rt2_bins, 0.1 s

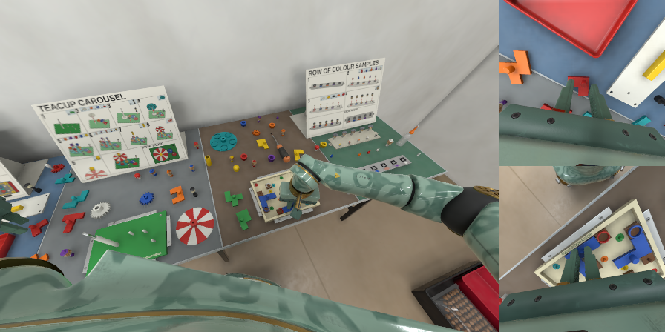R 394 -90 31, 0 -1 -100, -7 100 -1, 10. L 158 760 46, -1 0 -100, 69 72 -1, 28. Base. Camera 131 14 584, 59 11 -80, 19 -98 0

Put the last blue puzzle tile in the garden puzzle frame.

0 128 128 128 128 128 128 255 129 128 123 128 128 128 191 128 128 128
